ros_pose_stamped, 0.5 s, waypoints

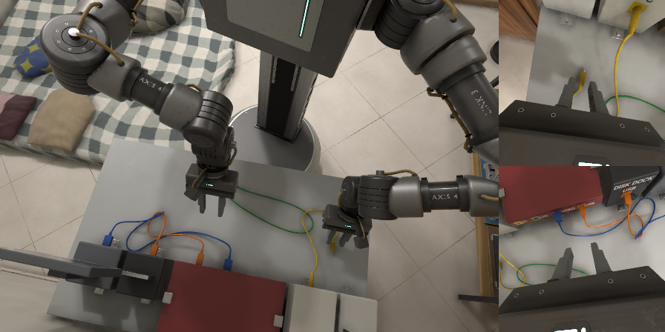R 531 46 146, 48 13 -87, 27 -96 0, 35. L 439 369 33, 40 11 -91, 26 -97 0, 25. Base. Camera 632 200 885, -31 -16 -94, -45 89 0
right_pose: {position: {x: 0.5306, y: 0.0459, z: 0.1461}, orientation: {x: -0.957, y: -0.131, z: -0.255, w: 0.035}}
right_gripper: {position: 0.0347}
left_pose: {position: {x: 0.4390, y: 0.3687, z: 0.0333}, orientation: {x: -0.969, y: -0.127, z: -0.212, w: 0.030}}
left_gripper: {position: 0.0255}
base: {forward: 0.0000, left: 0.0000, turn_left: 0.000}

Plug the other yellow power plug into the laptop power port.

right_pose: {position: {x: 0.5305, y: 0.0458, z: 0.1461}, orientation: {x: -0.957, y: -0.131, z: -0.255, w: 0.035}}
left_pose: {position: {x: 0.4428, y: 0.3698, z: 0.0153}, orientation: {x: -0.968, y: -0.126, z: -0.214, w: 0.028}}
